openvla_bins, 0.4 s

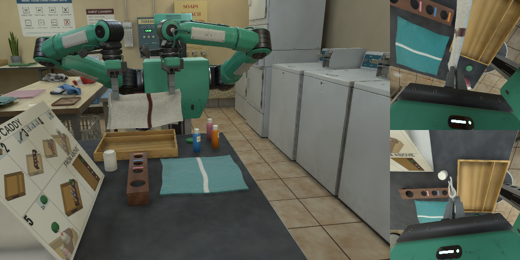R -273 -120 1028, 2 95 31, -30 -29 91, 4. L -85 -143 1085, 2 95 31, -29 -29 91, 4. Base. Camera 443, -2 -95 -30

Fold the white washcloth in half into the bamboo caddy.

92 164 156 130 158 139 0 97 172 132 128 158 138 0 128 128 128
